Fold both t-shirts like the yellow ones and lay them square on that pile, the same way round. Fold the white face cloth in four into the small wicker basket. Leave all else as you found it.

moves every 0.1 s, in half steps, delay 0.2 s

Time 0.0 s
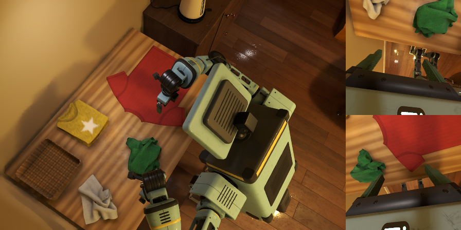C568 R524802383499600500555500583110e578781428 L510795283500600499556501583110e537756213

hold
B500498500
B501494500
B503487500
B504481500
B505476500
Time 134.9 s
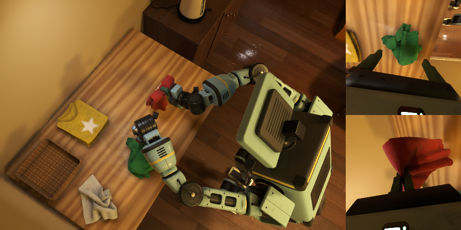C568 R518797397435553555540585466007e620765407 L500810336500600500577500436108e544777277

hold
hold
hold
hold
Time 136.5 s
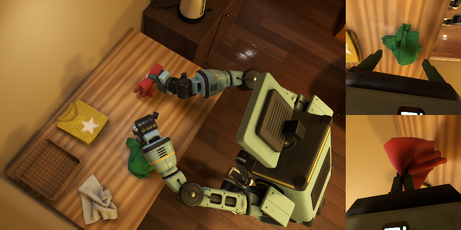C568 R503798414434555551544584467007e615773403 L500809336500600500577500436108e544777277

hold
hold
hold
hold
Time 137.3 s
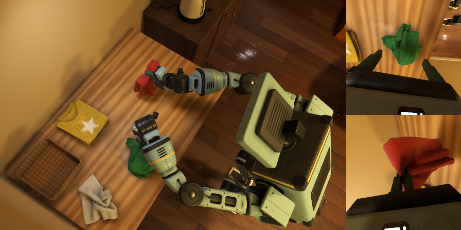C568 R500798418433555549545583468007e613776400 L500810336500600500576500436108e544777277

hold
hold
hold
hold
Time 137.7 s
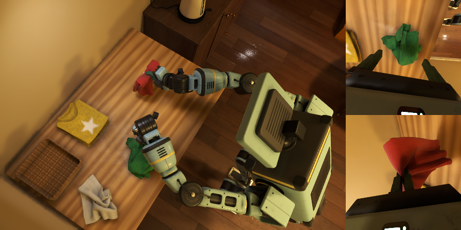C568 R500798418433555549545583468007e613776400 L500810336500600500576500436108e544777277

hold
hold
hold
hold
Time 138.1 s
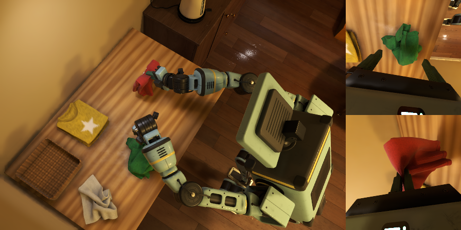C568 R500798418433555549545583468007e613776400 L500810336500600500576500436108e544777277

hold
hold
hold
hold
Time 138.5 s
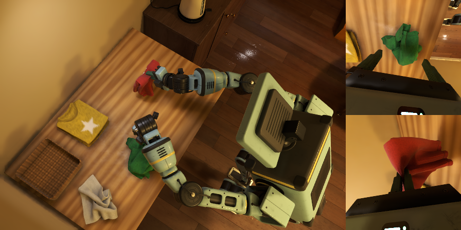C568 R500798418433555549545583468007e613776400 L500810336500600500576500436108e544777277

hold
hold
hold
hold
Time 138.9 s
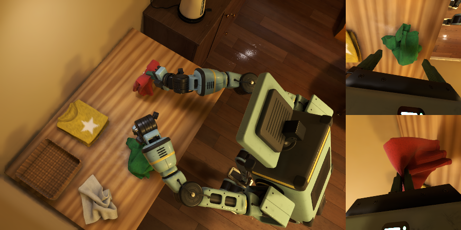C568 R500798418433555549545583468007e613776400 L500810336500600500576500436108e544777277

hold
hold
hold
hold
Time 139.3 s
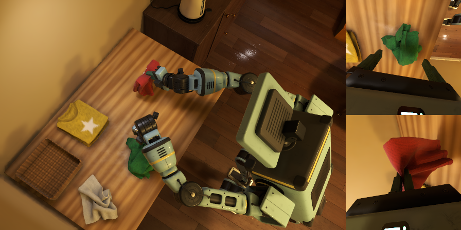C568 R500798418433555549545583468007e613776400 L500810336500600500576500436108e544777277

hold
hold
hold
hold
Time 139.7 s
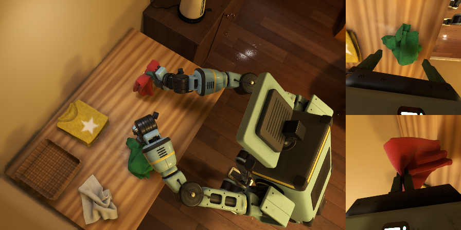C568 R500798418433555549545583468007e613776400 L500810336500600500576500436108e544777277

R504510501500498500500
R510520502498496500500
R516526503498494500500
R516526501500494498500
R519526497500494498500
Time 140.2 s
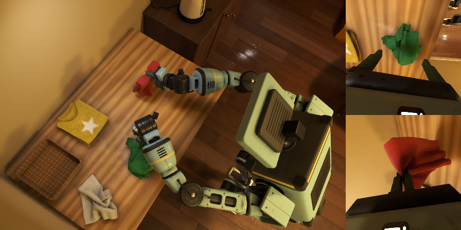C568 R501800418432556548545583468007e615776403 L500810336500600500577500436108e544777277

R519528496498494498500
R521528496498494498500
R522528492
R524528490498498500500
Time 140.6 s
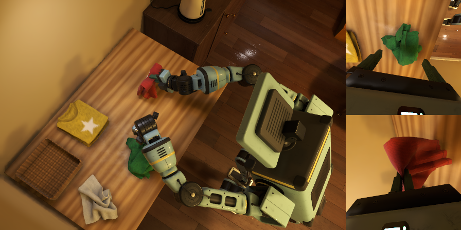C568 R505806417431556545548583470007e618776412 L500810336500600500577500436108e544777277

R527528489
R531530486
R534530482
R538532481
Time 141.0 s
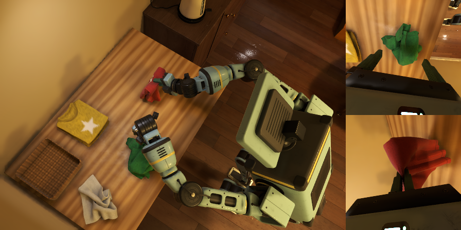C568 R510812415430557543549582470007e622776418 L500810336500600500577500436108e544777277

R543532480
R543532478
R543532476e510498514
R544534474e510496512
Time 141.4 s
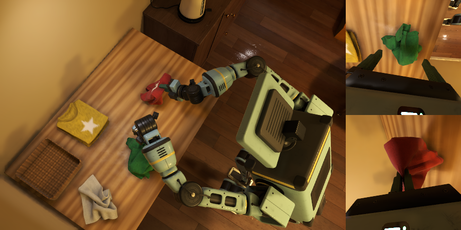C568 R518819411430557543548582470007e625776423 L500810336500600500576500436108e544777277

R543532476
R541530477
R539530479
R536532480
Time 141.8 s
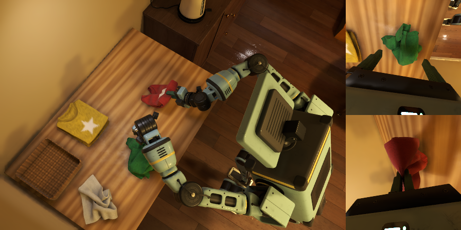C568 R528826405430557543548582470007e627776426 L500809336500600500577500436108e544777277

R536532480
R535532478
R534530480
R535532478
